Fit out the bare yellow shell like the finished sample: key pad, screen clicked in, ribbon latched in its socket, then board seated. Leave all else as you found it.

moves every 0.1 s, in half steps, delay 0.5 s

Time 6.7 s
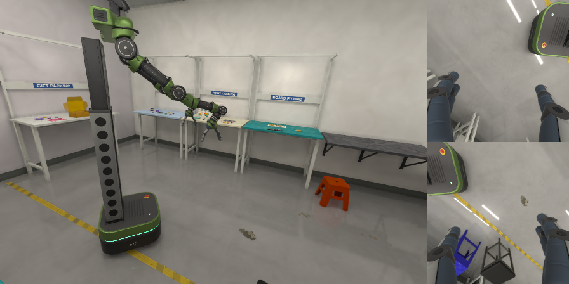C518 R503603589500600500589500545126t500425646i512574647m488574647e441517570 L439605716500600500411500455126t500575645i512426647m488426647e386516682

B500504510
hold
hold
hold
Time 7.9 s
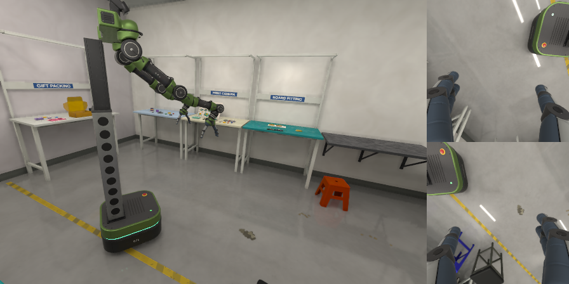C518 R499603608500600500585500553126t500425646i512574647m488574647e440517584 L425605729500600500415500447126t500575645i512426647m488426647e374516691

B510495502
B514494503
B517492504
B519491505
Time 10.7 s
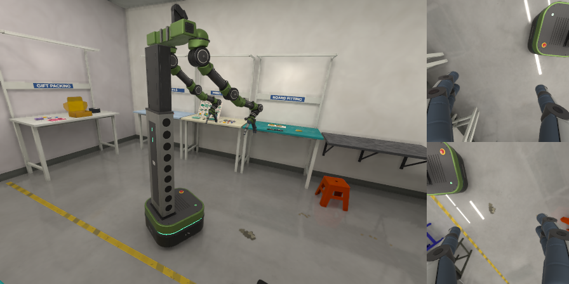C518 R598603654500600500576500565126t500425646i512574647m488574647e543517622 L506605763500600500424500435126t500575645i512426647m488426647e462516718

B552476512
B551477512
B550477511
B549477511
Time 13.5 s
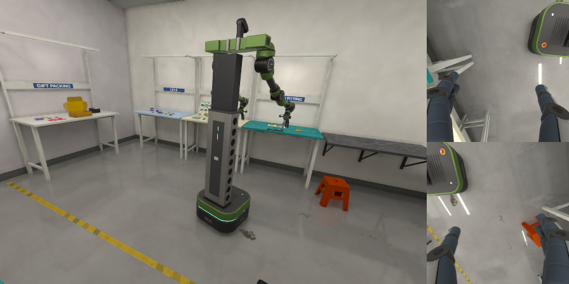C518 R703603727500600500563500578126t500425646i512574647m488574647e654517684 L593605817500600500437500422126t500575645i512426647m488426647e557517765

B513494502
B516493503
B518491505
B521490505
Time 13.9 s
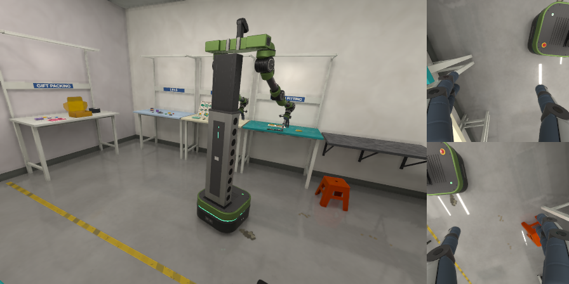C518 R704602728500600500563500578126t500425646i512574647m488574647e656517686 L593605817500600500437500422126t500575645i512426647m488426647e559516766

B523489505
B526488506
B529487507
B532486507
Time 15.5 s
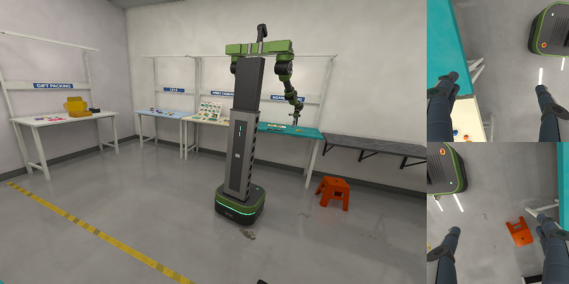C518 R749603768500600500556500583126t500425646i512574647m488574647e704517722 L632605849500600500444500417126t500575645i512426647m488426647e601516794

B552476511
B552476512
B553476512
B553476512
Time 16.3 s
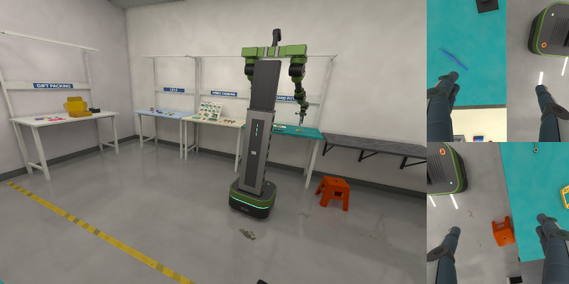C518 R785603805500600500550500586126t500425646i512574647m488574647e743517756 L662605877500600500450500414126t500575645i512426647m488426647e635516820

B552477512
B551477512
B550477511
B549477511
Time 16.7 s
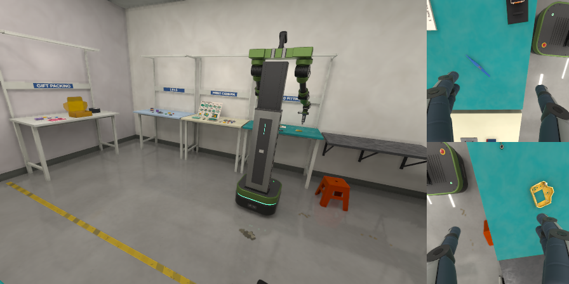C518 R800603823500600500548500588126t500425646i512574647m488574647e758517770 L675605891500600500452500412126t500575645i512426647m488426647e648516831

B547478511
B546479510
B545480509
B543480509
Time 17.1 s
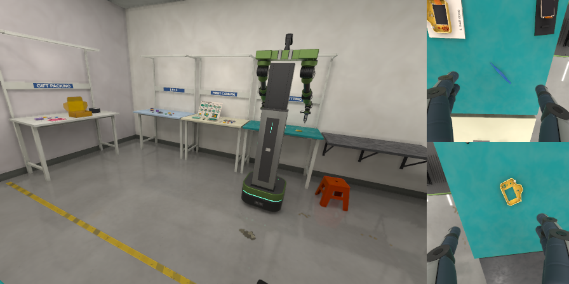C518 R816603843500600500544500590126t500425646i512574647m488574647e776517789 L689605907500600500455500410126t500575645i512426647m488426647e664516846

B541481509
B539482509
B537483509
B535484508
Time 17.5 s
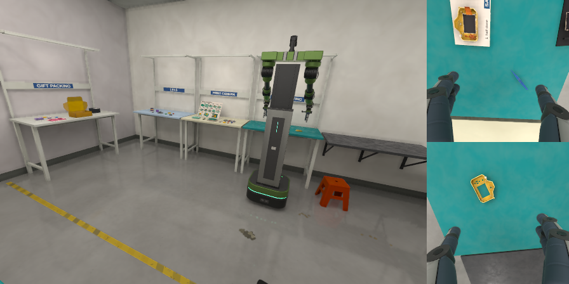C518 R832603864500600500541500591126t500425646i512574647m488574647e796517811 L703605923500600500459500409126t500575645i512426647m488426647e682516864

B533485507
B530486506
B527487506
B525488506
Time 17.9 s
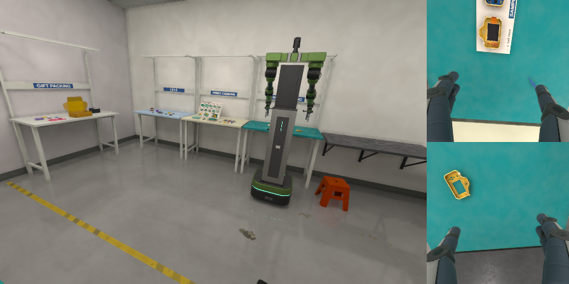C518 R842603879500600500539500592126t500425646i512574647m488574647e806517823 L712605935500600500461500408126t500575645i512426647m488426647e691516873

B522490505
B519491504
B517492504
B514494504
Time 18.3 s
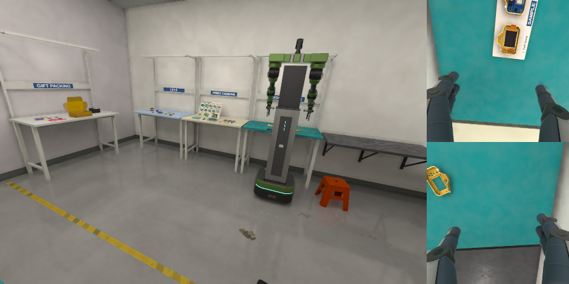C518 R851603892500600500537500593126t500425646i512574647m488574647e816517836 L720605945500600500463500407126t500575645i512426647m488426647e700516884

B511495502
B508496501
B505497501
hold
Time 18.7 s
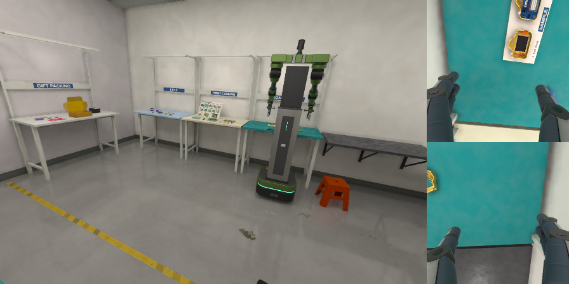C518 R857603901500600500536500593126t500425646i512574647m488574647e823517844 L725605952500600500464500407126t500575645i512426647m488426647e706517891

hold
hold
hold
hold
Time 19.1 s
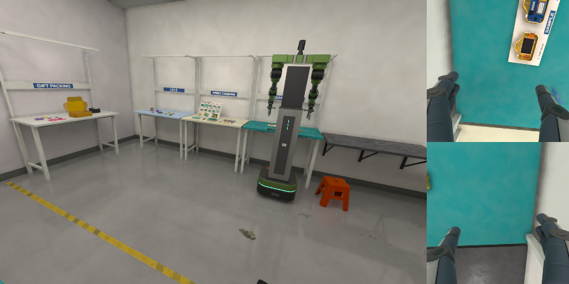C518 R860603906500600500535500594126t500425646i512574647m488574647e827517850 L727605956500600500465500406126t500575645i512426647m488426647e710517895

hold
hold
R498488494e502482506 L498488494e502482506
R498474494e502468506 L498474494e502468506
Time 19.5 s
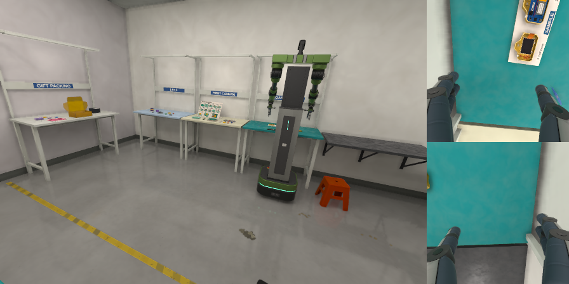C518 R860603905500600500535500594126t500425646i512574647m488574647e827517850 L727605955500600500465500406126t500575645i512426647m488426647e710517895

R498462494e503454507 L498460494e503454507
R496460495e503452507 L497460493e503452507
R496472495e503464507 L497472493e503464507
hold
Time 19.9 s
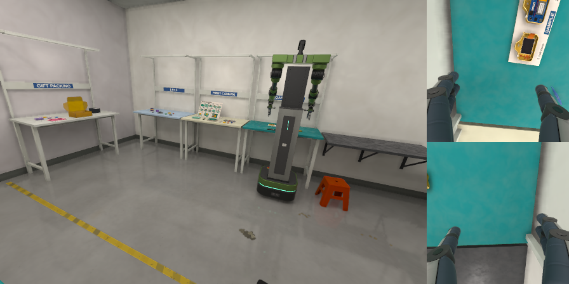C518 R860603905500600500535500594126t500425646i512574647m488574647e827517850 L727605956500600500465500406126t500575645i512426647m488426647e710516895

hold
hold
R495498498500506500500t500506500i500494500m500494500 L499496496500506500500t500493500i500507500m500507500
R491498499500516500500t500512500i500488500m500488500 L499496496500514500500t500488500i500512500m500512500
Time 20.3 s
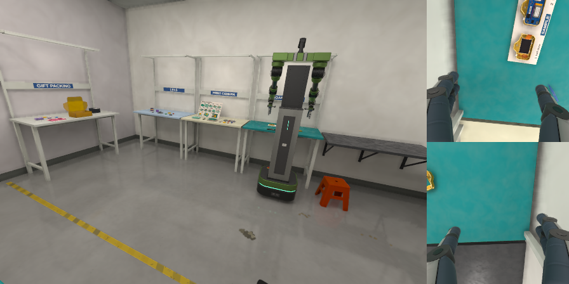C518 R860597905500600500535500594126t500425646i512574647m488574647e827511850 L727599955500600500465500406126t500575645i512426647m488426647e710510895

R484500504500530500500i500489500m500489500 L500496496500528500500t500488500i500512500m500512500
R478504508500544500500t500511499i500490499m500490499 L500496496500542500500t500489500i500511500m500511500
R472506511500558500500t500511500i500489500m500489500 L500498496500556500500t500489500i500511500m500511500
R466508513500568500500t500511500i500489500m500489500 L499498496502564499500t500489500i500511500m500511500
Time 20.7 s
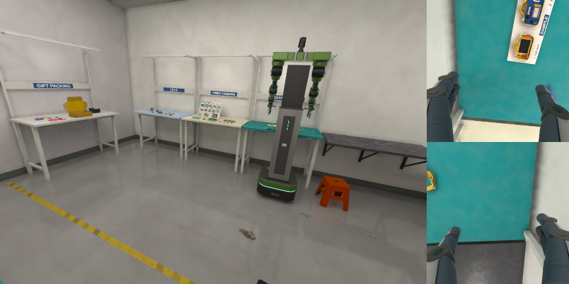C518 R860597905500600500536500593126t500426646i512572647m488572647e827511850 L727599956500600500464500407126t500574646i512427647m488427647e710510895

R462508512500572500500t500512500i500488500m500488500 L501498497502570499500t500489500i500511500m500511500
R456510508500570500500t500511500i500489500m500489500 L500500496500572500500t500489500i500511500m500511500
R444512493502562499500t500511500i500489500m500489500 L501498497500572500500t500489500i500511500m500511500
R431514477502554499500t500512500i500488500m500488500 L501500497500572500500t500489500i500511500m500511500
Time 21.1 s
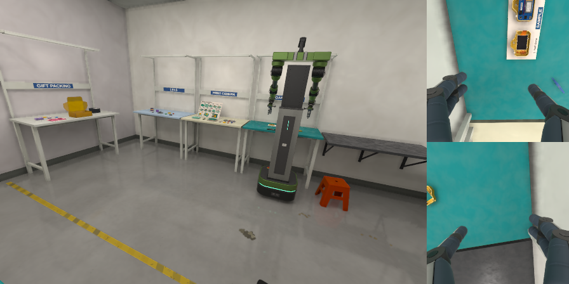C518 R857598907500600499556500583100t500441646i512558647m488558647e828508852 L727599956500600499444499417099t500559646i512443647m488443647e712510894

R416518452503542501500t500512500i500488500m500488500 L499500498501574502500t500489500i500512500m500512500
R403520436503532501500t500512500i500488500m500488500 L499500498501574502500t500488500i500512500m500512500
R395520424501526502500t500512500i500488500m500488500 L499498498500574500500t500488500i500512500m500512500
R391520419500522500500t500512500i500488500m500488500 L501500497500572500500t500487500i500513500m500513500
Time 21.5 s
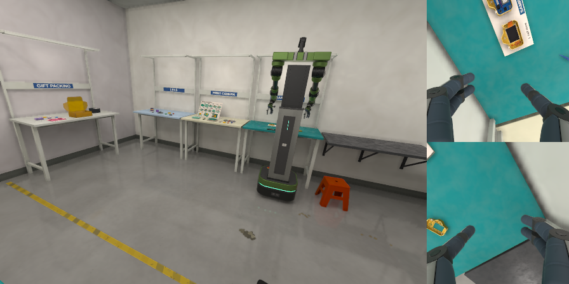C518 R850600910500600499585500553073t500455646i512544647m488544647e826515847 L728599956500600500415500447073t500546646i512456647m488456647e713517888

R391522419500520500500t500513500i500487500m500487500 L502500499502572499500t500487500i500513500m500513500
R391524419500518500500t500513500i500487500m500487500 L502502499502572499500t500487500i500513500m500513500
R391524419499520503500t500503499i500497499m500497499 L499502492502572499500t500496499i500503499m500503499
R389522420499520503500t500512496i500491497m500491497 L497504482501568502500t500487495i500510497m500510497
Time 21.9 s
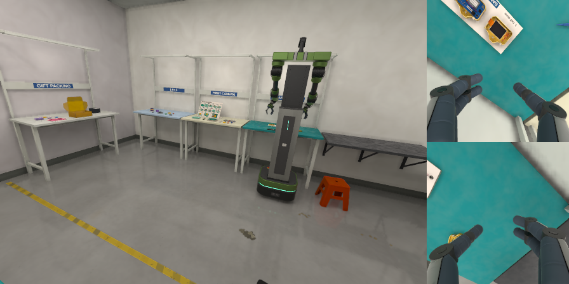C518 R836603902500600500594500534049t500467646i512533647m488533647e817529834 L728600956500600499401500483050t500534646i512467647m488467647e713522882

R389522420501520502500t500502499i500498499m500498499 L495508457500562500500t500497499i500502499m500502499
R391522419500520500500t500511497i500491498m500491498 L491514435502556499500t500488496i500510497m500510497
R391524419500520500500t500516492i500486495m500486495 L485522408502550499500t500484493i500514495m500514495
R391524419501520502500t500498501i500501501m500501501 L482526389502546499500t500501501i500499501m500499501
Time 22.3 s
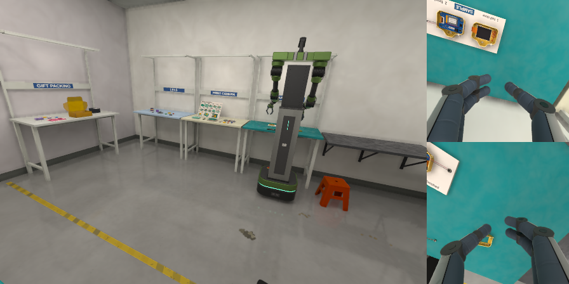C518 R815608887500600500598500521018t500482646i512518647m488518647e802543810 L728600956500600500405500532019t500518646i512482647m488482647e710530872

R390524417501520502500t500504499i500497499m500497499 L480528377500542500500t500497500i500503500m500503500
R393522419501520502500t500490505i500507503m500507503 L480528373500540500500t500510505i500494503m500494503
R391522419501520502500t500500501i500499500m500499500 L479530371500540500500t500507503i500496502m500496502
R391522421501520502500t500506498i500494499m500494499 L479530371500540500500i500496502m500496502
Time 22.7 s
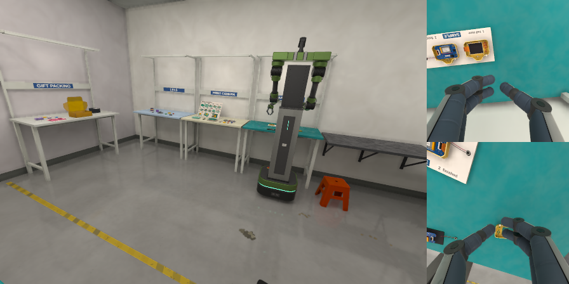C518 R796612873501600500600499509000t500492642i512510644m488510644e794546791 L727602947500600500422500563000t500507641i512491644m488491644e705539857

R391524419501520502500t500496502i500502502m500502502 L479530371500540500500
R393524420501520502500 L478530372500540500500
R402522426501518502500 L478530372499540498500
R414518436501516502500 L478530372499540498500
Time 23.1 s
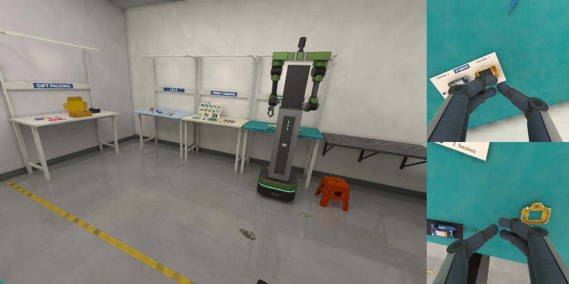C518 R777616859500600500600500496004t500490644i512511645m488511645e792546774 L724607925500600500440500580005t500511644i512489645m488489645e695546835

R435514452501512502500i500501500m500501500 L480530373500542500500
R454510468501508502500 L480530373500542500500
R476506481 L480530373500540500500
L478530372499540498500
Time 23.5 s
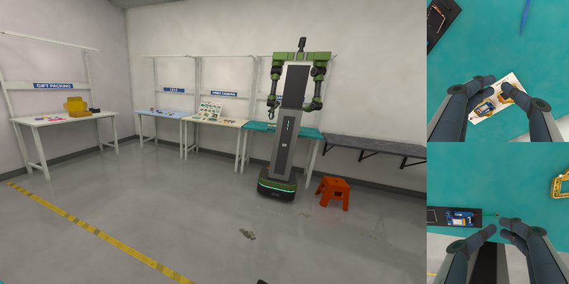C518 R758620846500600500599500485008t500487645i512512647m488512647e799544763 L720613903500600500462500592010t500514645i512487646m488487646e683546813

R497500497 L478530372497540499500
L481528375497540499500
L482528385500536500500
L484524399500532500500
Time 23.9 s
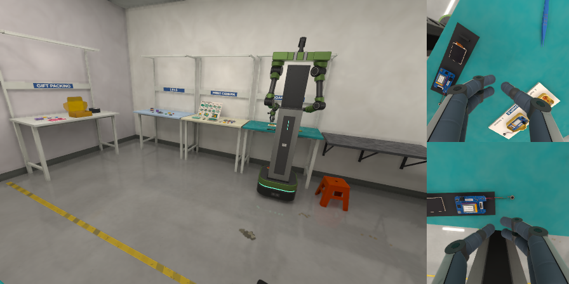C518 R749622839500600500598500479010t500486646i512513647m488513647e804543762 L717618881500600501486499599010t500514645i512487646m488487646e669540797

L487518426499524498500
L490512450497516499500
L496506474
hold
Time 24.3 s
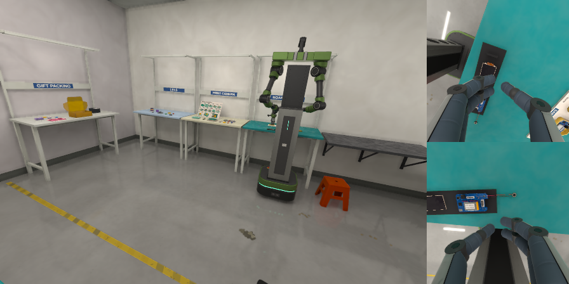C518 R749622839500600500598500479010t500486646i512513647m488513647e804543762 L713623859500600500509500600010t500514645i512487646m488487646e650532793

hold
L501500497
hold
hold
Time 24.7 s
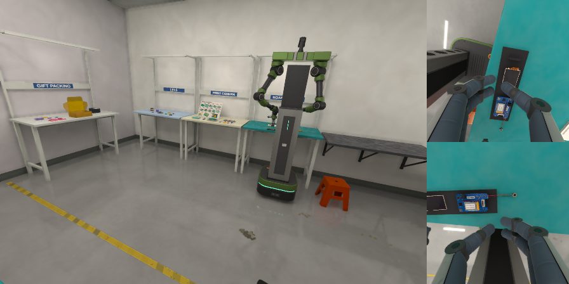C518 R748622839500600500598500479010t500486646i512513647m488513647e804543762 L711626849500600500521500598010t500514645i512487646m488487646e639528801

B501496499
B505484497
B510469495
B514459493
B515456493
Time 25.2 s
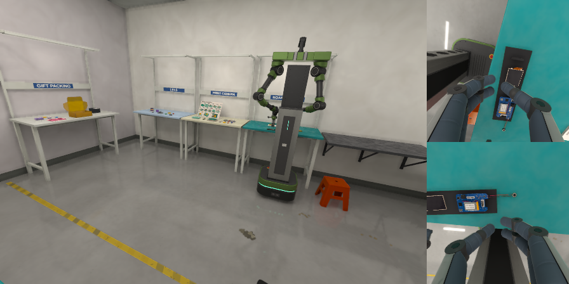C518 R749622839500600500598500479010t500486646i512513647m488513647e804543762 L711626849500600500521500598010t500514645i512487646m488487646e638528802

L511498500501500502500 B513462494
B509475496
L485502500
hold
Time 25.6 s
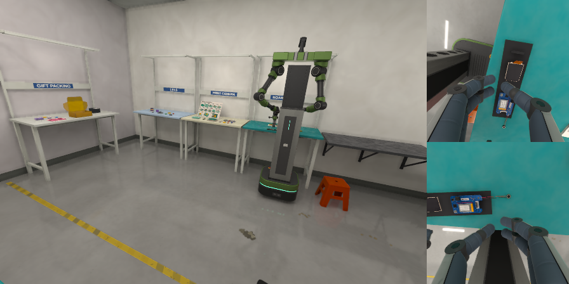C518 R757622838501600500598499478010t500486646i512513647m488513647e816543760 L720626848501600500522500598010t500514645i512487646m488487646e650529803

hold
hold
hold
hold
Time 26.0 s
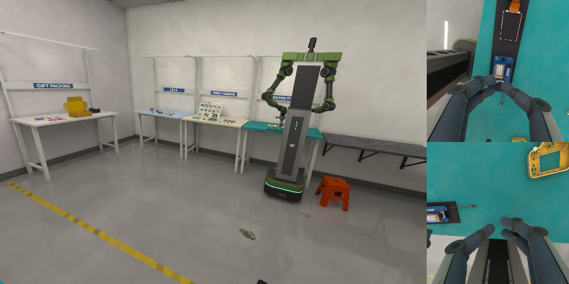C518 R777623838498600500597501476010t500486646i512513647m488513647e828543759 L740625848499600500524500597010t500514645i512487646m488487646e663529804

hold
hold
hold
hold
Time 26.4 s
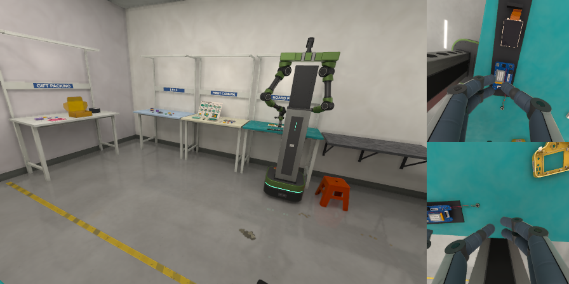C518 R772622838500600500597500476010t500486646i512513647m488513647e827543759 L735626848501600500523500597010t500514645i512487646m488487646e662528804

hold
hold
L500504500
L498510501500502500500
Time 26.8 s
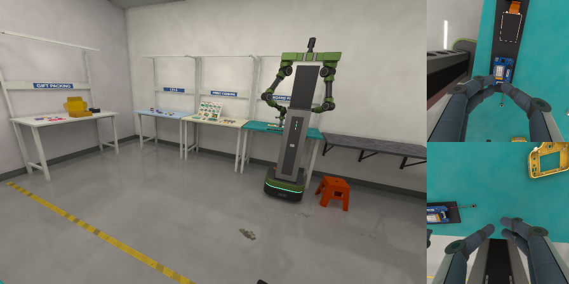C518 R775623838499600500597501476010t500486646i512513647m488513647e828543759 L738626848500600500524500597010t500514645i512487646m488487646e663528804

L494518502500504500500
L490526502500506500500
L490530502
L490532502500504500500
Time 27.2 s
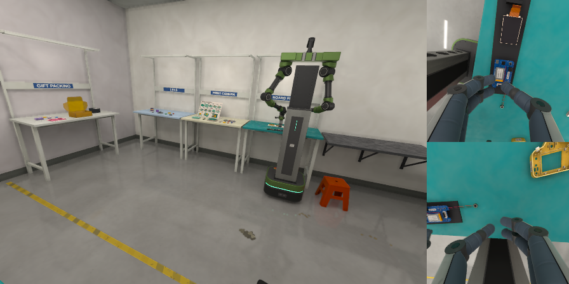C518 R773622838500600500597500476010t500486646i512513647m488513647e828543759 L736626848500600500524500597010t500514645i512487646m488487646e662528803

L494528502
L498522501
L500516500
L502510499
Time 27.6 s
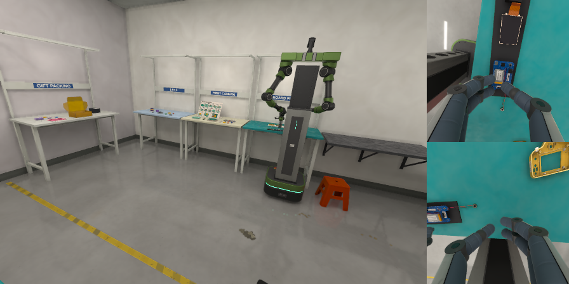C518 R774622838500600500597500476010t500486646i512513647m488513647e828543759 L735629849500600500526500597010t500514645i512487646m488487646e665529800

L500506500
hold
hold
Lt500501501
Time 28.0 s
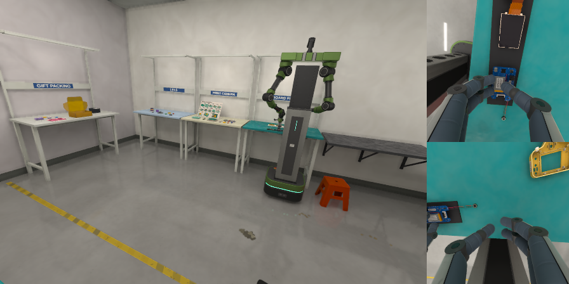C518 R774622838500600500597500476010t500486646i512513647m488513647e828543759 L734634849500600500527500596010t500514645i512487646m488487646e667530799

hold
hold
Lt500496501i500505500m500505500
hold
Lt500495500i500505500m500505500
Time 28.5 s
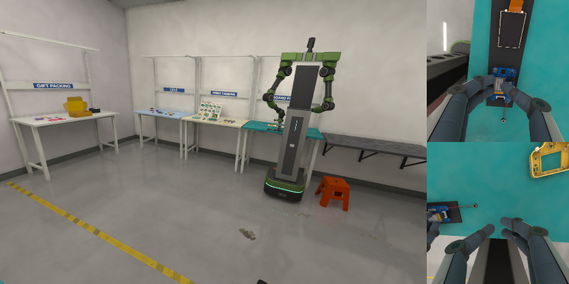C518 R774622838500600500597500476010t500486646i512513647m488513647e828543759 L734635849500600500527500596009t500513645i512487646m488487646e667530799

Lt500494500i500505500m500505500
Lt500495497i500504498m500504498
Lt500487493i500510495m500510495
Lt500480489i500515492m500515492
Lt500478488i500517492m500517492
hold
